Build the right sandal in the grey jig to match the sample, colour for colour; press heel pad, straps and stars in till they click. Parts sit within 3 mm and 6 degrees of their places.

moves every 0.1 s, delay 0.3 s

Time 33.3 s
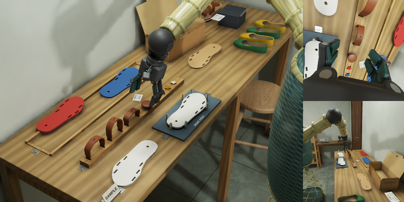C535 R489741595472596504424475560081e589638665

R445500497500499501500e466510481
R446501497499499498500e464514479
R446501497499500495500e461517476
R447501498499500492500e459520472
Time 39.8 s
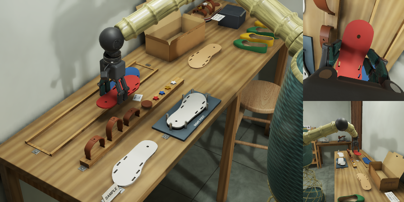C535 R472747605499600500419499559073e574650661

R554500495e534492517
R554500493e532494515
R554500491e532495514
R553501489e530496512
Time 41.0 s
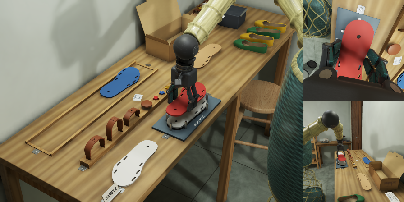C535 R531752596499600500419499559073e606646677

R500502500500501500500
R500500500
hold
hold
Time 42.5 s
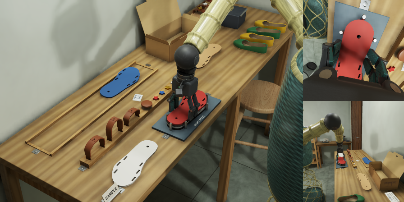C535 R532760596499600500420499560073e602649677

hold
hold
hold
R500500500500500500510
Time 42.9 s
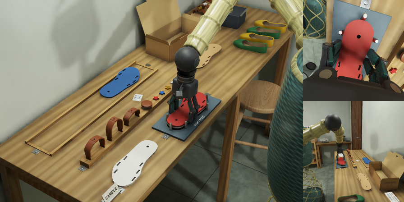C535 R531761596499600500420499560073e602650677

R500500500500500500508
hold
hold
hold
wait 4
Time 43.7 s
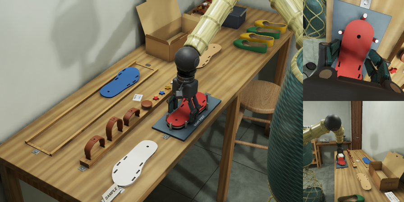C535 R531761596499600500420499560081e602650677

hold
R500492499
R499484498
R494476492500500503500
R487473483500499506500e498485493
R479478473501499510500e486487488
R472487465501499515500e476490484
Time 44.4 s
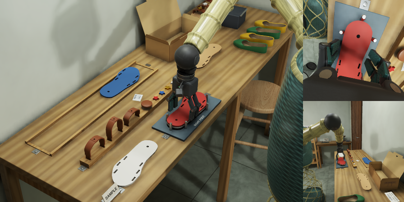C535 R531757595498600500420499560081e604646676

R468494461501498517500e469492481
R468496460501498515503e464493478
R467498459500498509500e458495473
R467500458499498502500e454497468
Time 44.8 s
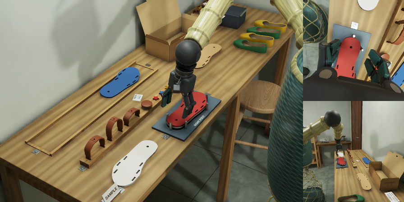C535 R521749583481598501421484559081e594641669

R468502459499498493500e452500465
R470503460499499486500e451506463
R471505461499499483500e451512463
R473509463499498484500e454518465
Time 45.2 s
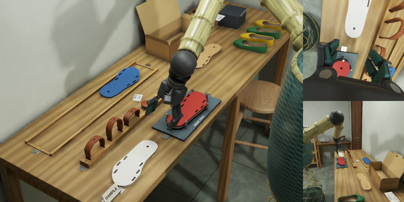C535 R507748566473596501421477556084e574639656

R479514471499498489500e464520472
R486519480499499494500
R493518491
R498514498500500500500
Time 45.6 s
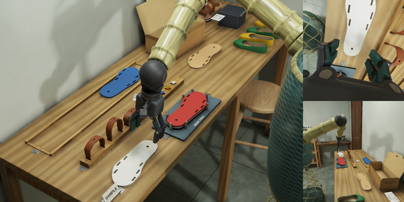C535 R495751550496600500416497555084e555646641

R500509500500500500500
R500505500
R500503500
hold
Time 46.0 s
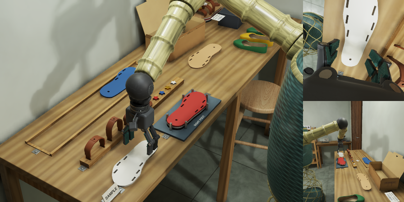C535 R492758546500600499416501554084e551650638

hold
hold
hold
hold
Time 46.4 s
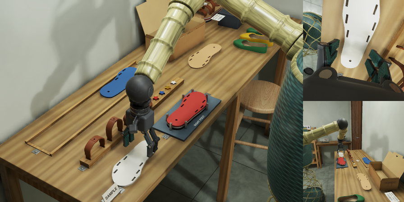C535 R492759546500600499416501554084e551650638

hold
R500507501e499506503
R500515502e497509502
R500517502e496509500
R500514501e497507500
R500509500500500501500e498505500
R500506500
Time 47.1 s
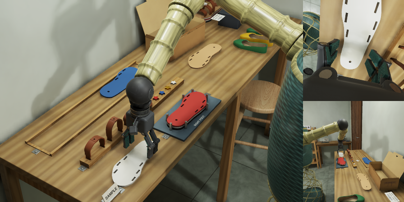C535 R492764547500600499416501554084e549653638

hold
hold
R500500500501500500496
hold
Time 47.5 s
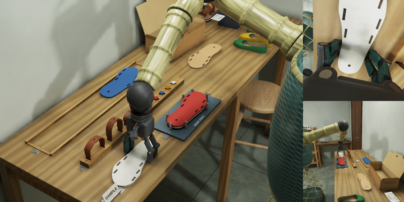C535 R492767547499600499416500554084e549655638

hold
hold
R500499500500500500496
hold
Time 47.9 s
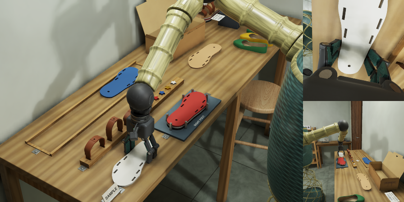C535 R492767547499600500416500554080e549654638

R500500499500500500497
hold
R500500500500500500490
hold
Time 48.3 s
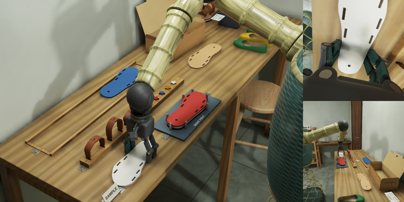C535 R492767547499600500416500554074e549654638

hold
hold
hold
hold
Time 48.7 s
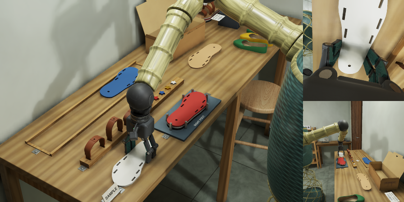C535 R492767547499600500416500554073e549654638

R501492500
R502482501500501500500
R505468506500504500500e515484510
R509460511500509500500e521479514
R510463513499518500500e522476512
R508470511499526499500e519476507
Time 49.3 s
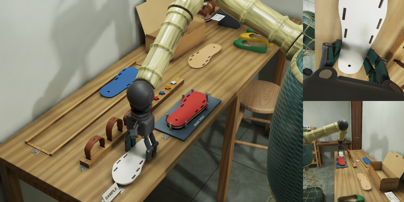C535 R493762548499600500417500556073e552650639

R506476509500530499500e516478503
R506478508500531499500e515478501
R506480509500530499500e515479501
R506482511500530499500e516480502
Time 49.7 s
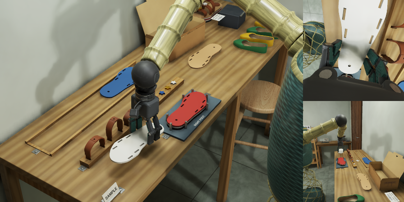C535 R496747553499600499437500578073e561639643

R505488516500531500500e517483504
R505495520500530500500e516487506
R507499522500530499500e516489506
R507500522500530500500e517488506
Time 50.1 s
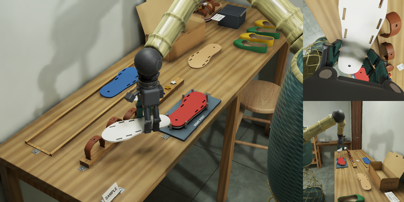C535 R499739557499600499479501598073e568631644

R508500521501530500500e516488505
R510499520501530500500e516487504
R511500519500530500500e517487504
R512499519500531500500e518487504
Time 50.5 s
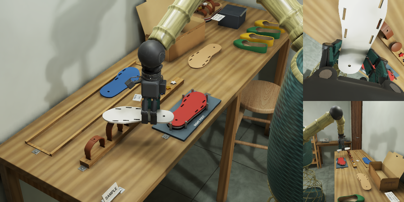C535 R502739567499600499524501597073e575626647

R514499518500530499500
R515499517500530499500
R516500516500530500500e518485500
R517500514500530500500e518486500
